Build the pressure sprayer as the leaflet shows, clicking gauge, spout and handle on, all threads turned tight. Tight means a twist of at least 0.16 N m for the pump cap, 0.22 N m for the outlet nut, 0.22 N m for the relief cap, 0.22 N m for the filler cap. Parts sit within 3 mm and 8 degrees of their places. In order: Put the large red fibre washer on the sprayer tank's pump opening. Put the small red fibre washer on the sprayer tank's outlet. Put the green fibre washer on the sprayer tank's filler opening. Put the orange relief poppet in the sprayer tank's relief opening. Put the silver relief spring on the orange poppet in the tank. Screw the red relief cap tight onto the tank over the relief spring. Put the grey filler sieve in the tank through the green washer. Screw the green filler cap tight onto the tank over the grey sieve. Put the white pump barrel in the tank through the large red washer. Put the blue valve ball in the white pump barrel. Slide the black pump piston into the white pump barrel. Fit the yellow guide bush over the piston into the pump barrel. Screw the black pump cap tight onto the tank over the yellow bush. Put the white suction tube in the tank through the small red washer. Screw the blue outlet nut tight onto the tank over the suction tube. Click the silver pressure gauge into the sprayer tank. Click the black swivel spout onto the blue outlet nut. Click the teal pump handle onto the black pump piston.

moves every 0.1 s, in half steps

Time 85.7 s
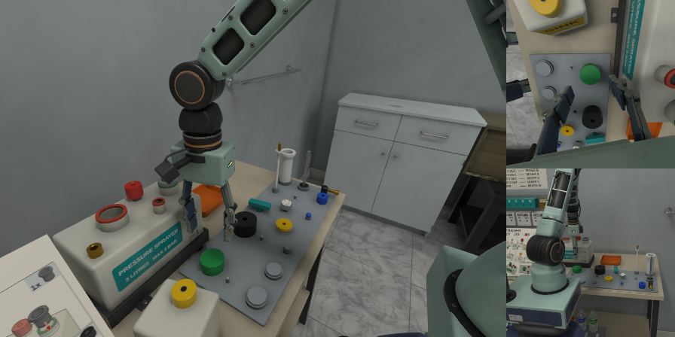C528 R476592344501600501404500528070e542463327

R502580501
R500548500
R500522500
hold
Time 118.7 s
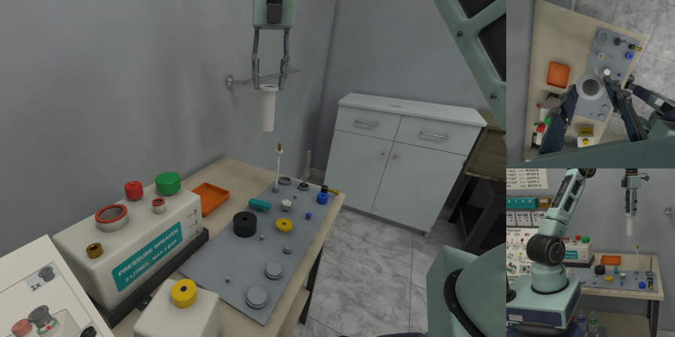C528 R505528415501600500600499502052e546469339

R416506414500486500500
R416508414498486499500
R417508419497488501500
R417508417499488502500
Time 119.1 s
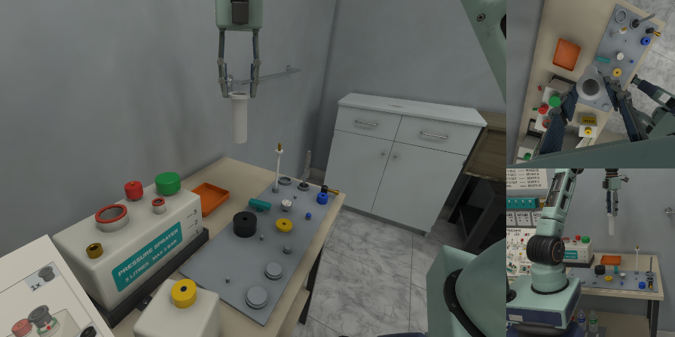C528 R486530396501600500599499512052e541464329

R417508417500486500500
R416508414500486500500
R415510416497488501500
R417508417497488501500
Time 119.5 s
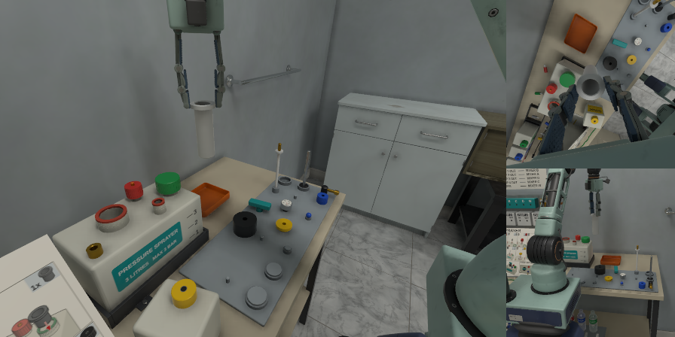C528 R467532377502600500597499522052e536464322

R417508417499486502500
R417508417500486500500
R418510415500486500500
R415514416499488502500
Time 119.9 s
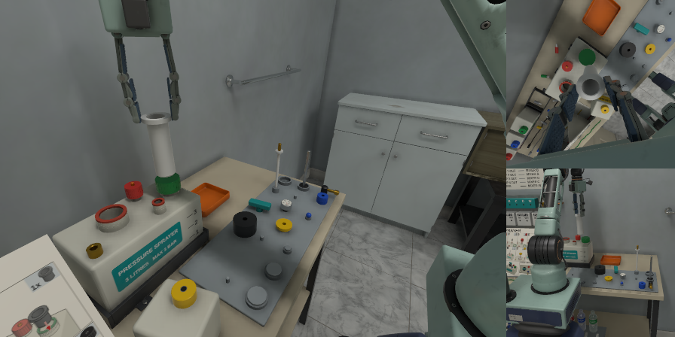C528 R449534358502600500594498533052e527468317

R419514419499488502500
R422520423499488502500
R430528429500488500500
R453530451
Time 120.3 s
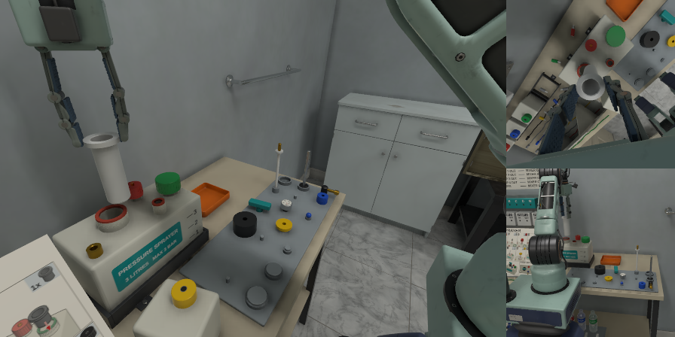C528 R433540342502600501591498541052e515476313

R476526476499496502500
R494514494
hold
R500498500
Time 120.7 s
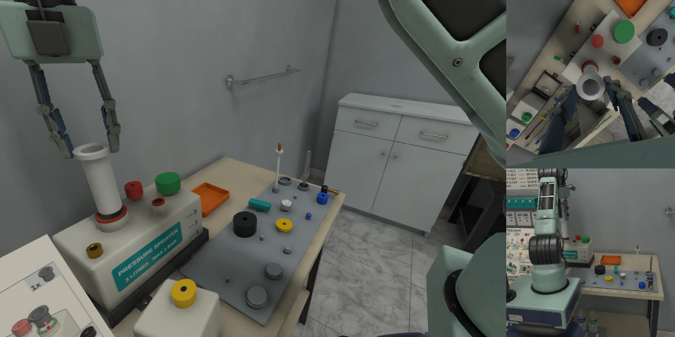C528 R431542340501600500591499542052e514478312

hold
R500500500
R497504503
R496506505
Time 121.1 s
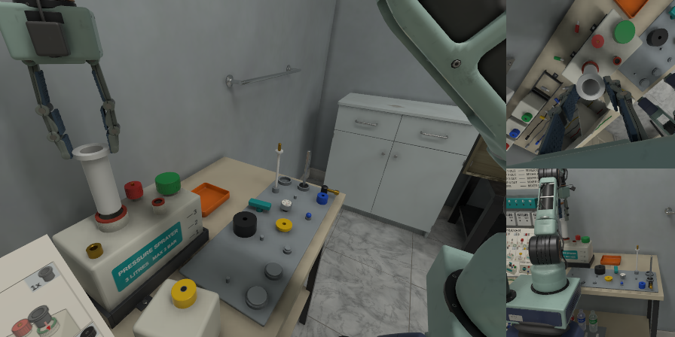C528 R431543340501600500591499542052e513478312

R497512503
R500518500
R500526500
R500532500
